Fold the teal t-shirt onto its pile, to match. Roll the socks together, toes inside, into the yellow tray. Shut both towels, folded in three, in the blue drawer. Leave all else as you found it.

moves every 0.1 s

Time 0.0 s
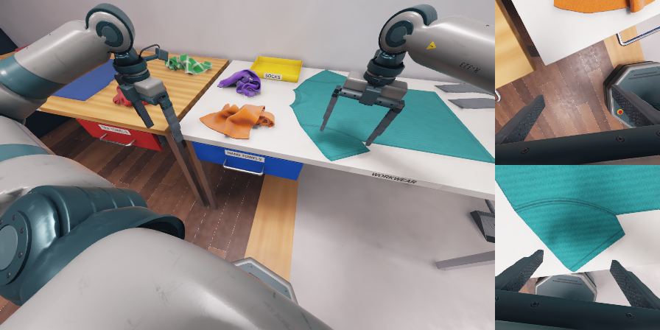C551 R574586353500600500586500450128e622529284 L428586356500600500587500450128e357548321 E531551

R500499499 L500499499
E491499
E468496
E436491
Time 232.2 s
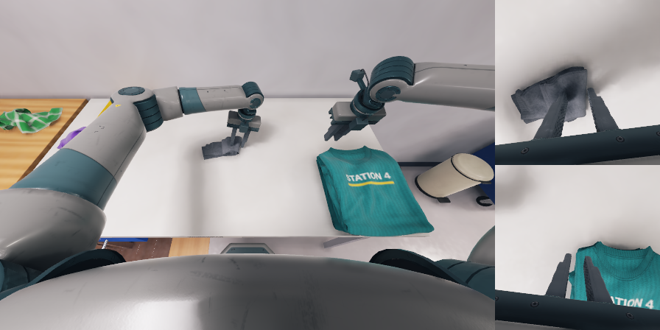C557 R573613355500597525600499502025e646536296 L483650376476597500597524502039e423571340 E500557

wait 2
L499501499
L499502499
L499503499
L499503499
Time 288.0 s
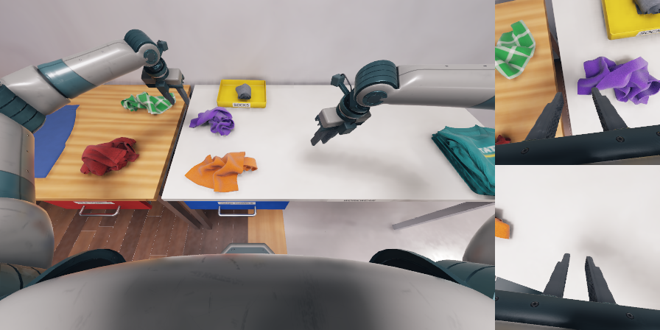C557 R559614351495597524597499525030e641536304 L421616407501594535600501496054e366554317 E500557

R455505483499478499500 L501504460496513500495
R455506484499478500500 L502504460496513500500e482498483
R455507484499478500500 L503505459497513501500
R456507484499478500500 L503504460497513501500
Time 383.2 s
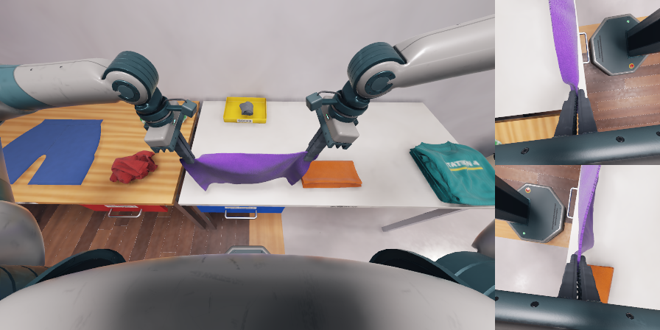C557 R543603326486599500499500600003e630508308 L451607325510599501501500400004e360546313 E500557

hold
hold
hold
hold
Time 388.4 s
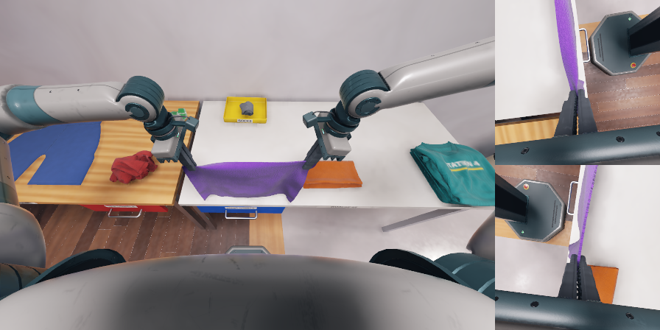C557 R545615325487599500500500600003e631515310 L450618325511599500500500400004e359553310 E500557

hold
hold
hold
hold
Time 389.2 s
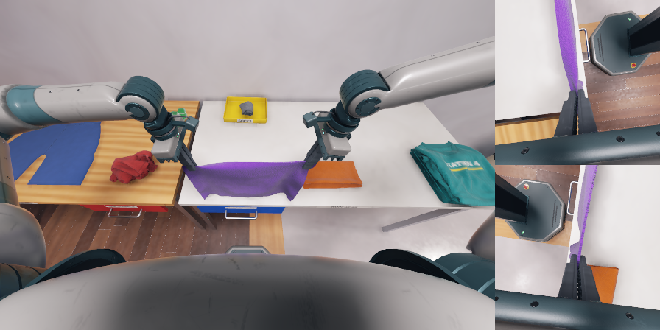C557 R545615325487599500500500600003e631515310 L450618325511599500500500400004e359553310 E500557

hold
hold
hold
hold
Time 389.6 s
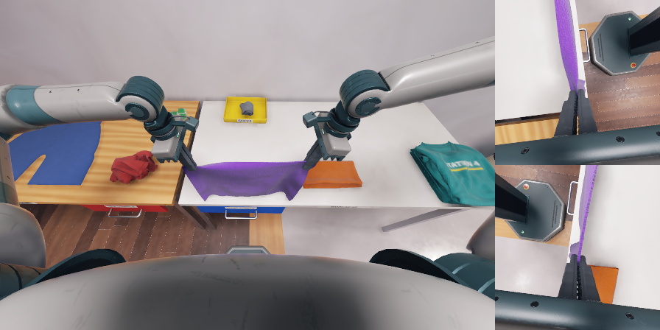C557 R545615325487599500500500600003e631515310 L450618325511599500500500400004e359553310 E500557

hold
hold
hold
hold
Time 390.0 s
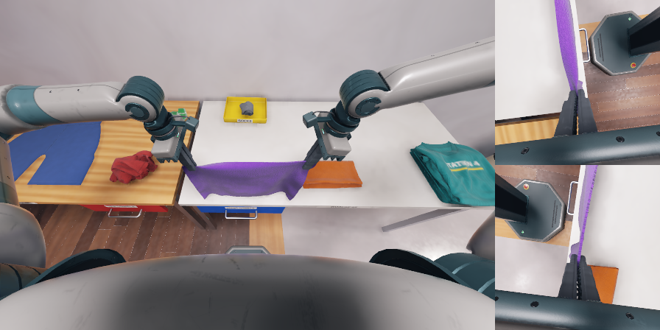C557 R545615325487599500500500600003e631515310 L450618325511599500500500400004e359553310 E500557

hold
R500503504 L500503503
R500508510 L500507509
R500514518e492506510 L500514517
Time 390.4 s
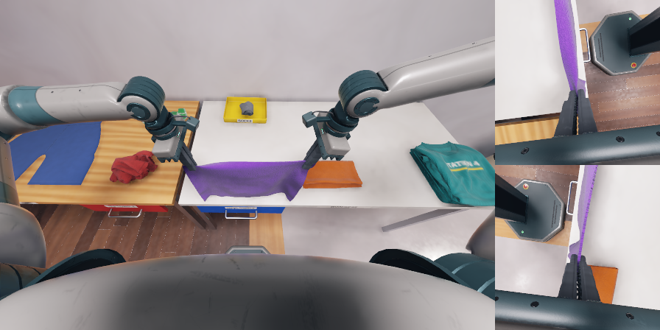C557 R545616326487599500500500600003e630516311 L450619326511599500500500400004e359553310 E500557

R500519524e492510512 L500519524
R500522528501500499500e494522514 L499523528
R500524528e496528514 L499524529
R500524528 L499524528
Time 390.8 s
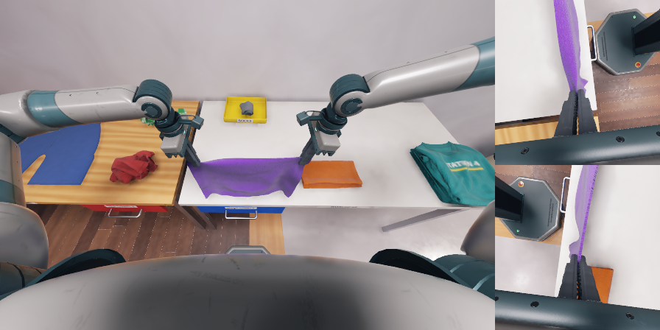C557 R545622335488599500500500600003e628521314 L450626335511599499500499400004e361557311 E500557

R500524528 L500524528501500501500
R500524528 L500525527502500501500
R500525528 L500525528
R500526528 L500526528503500500500
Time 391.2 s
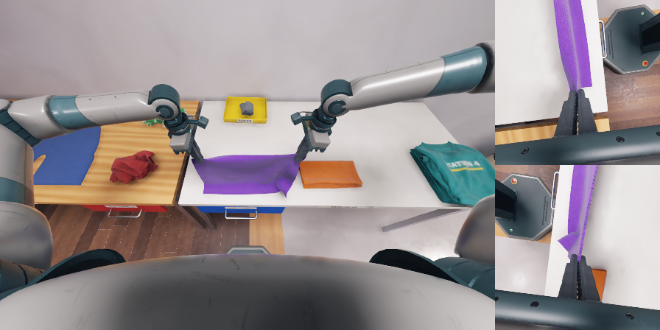C557 R545631344488599500500500600003e625528319 L450634344510600500500500400004e364561313 E500557

R500526527 L500526528504500500500
R500526527 L500526527505500500500
R501526527 L500526527505500500500e510511506
R501527526 L500526527505500500500
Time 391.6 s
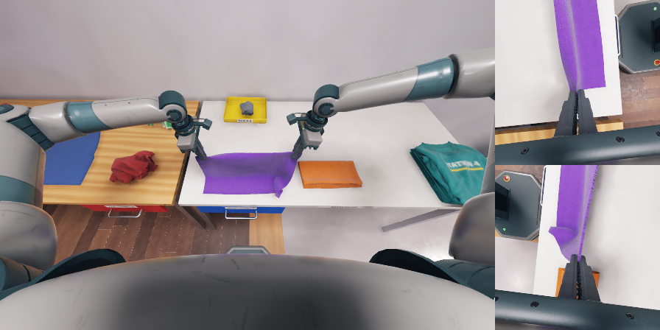C557 R545640353488599500500500600003e622534322 L450643353510599504501504400004e366566315 E500557

R501527526e485517513 L500527527505500500500
R500527526 L500527527505500500500
R500527526 L500527526505500500500
R500527527 L500526526505500500500
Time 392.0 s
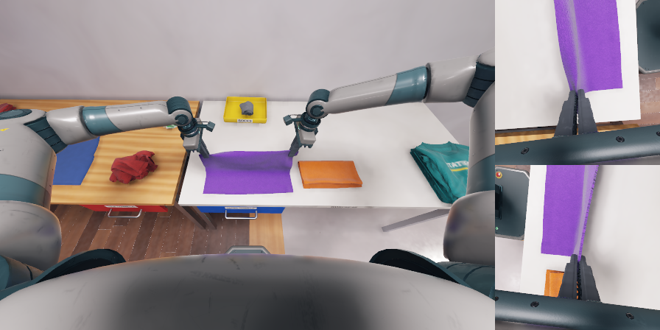C557 R545648361488599500500500600003e617539326 L450651361510599508501508400004e369570316 E500557

R501527527 L500525526505500500500
R501526527 L500524526505500500500
R501526527500500500500 L500524526506500500500
R500525527499500500500e479521512 L500524526507499500500
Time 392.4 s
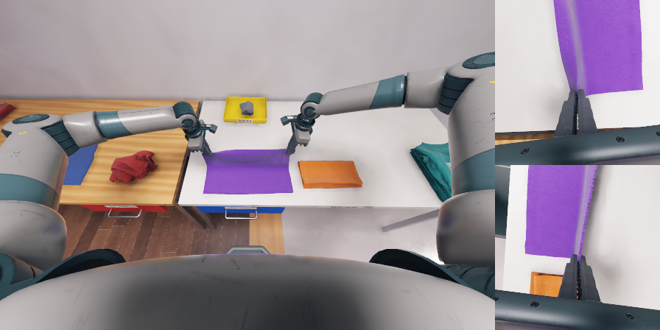C557 R545658372488599500500500600003e612547330 L450661371510599513501513401004e373574318 E500557

R500525527 L500523526508499500500
R500524527498500500500 L500522526509499500500
R500524528498500500500 L500522526509499500500
R500524528498500500500 L500521526509499500500
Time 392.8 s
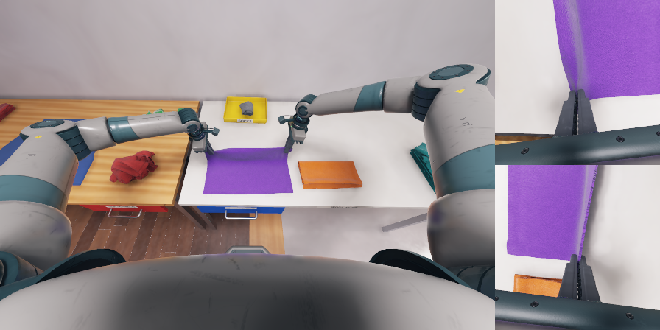C557 R545667381488599497500503600003e605554333 L450669380510597521502521402004e376579318 E500557

R501524528498500500500 L500521525509499500500
R500524527498500500500 L500520525509499500500
R500524528498499500500 L500520524509499500500
R501525527497499500500 L500518523509499500500e512513502
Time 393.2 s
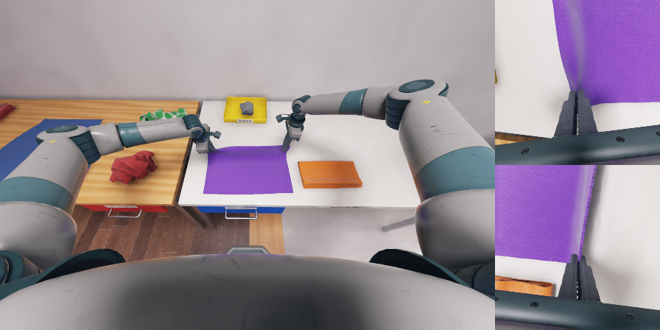C557 R545675390488599494499506600003e597564336 L449676388510595530503530405004e379584318 E500557

R501524526495499500500 L500516521510500500500e511512502
R500521521495499500500 L500513517509500500500
R500516515495500500500 L500510513507499500500
R500509508 L500505508
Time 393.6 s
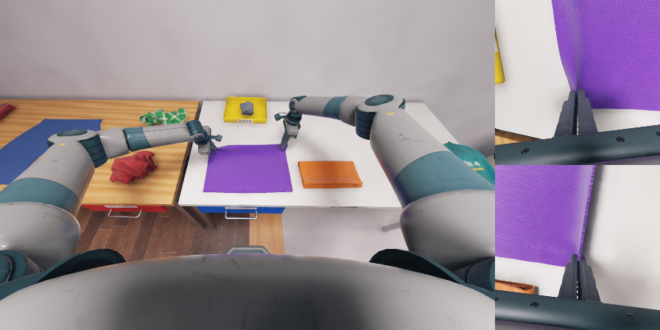C557 R545683398488599488498512599003e583575337 L449682395509592539504538408004e382588318 E500557

L500502503503500500500
hold
L500499499501500500500
hold
